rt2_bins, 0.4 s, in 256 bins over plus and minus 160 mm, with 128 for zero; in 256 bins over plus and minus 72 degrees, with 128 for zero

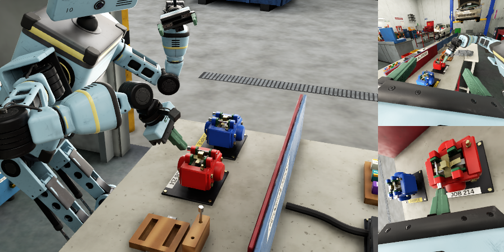R 488 -318 984, 52 27 -81, -18 -89 -42, 0. L 406 115 1206, 22 -97 -7, -94 -19 -30, 110. Base. Camera 653 -1344 1573, -13 88 -45, 99 14 0

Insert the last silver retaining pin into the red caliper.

0 126 97 166 152 136 95 172 128 128 128 128 128 128 0 128 128 128
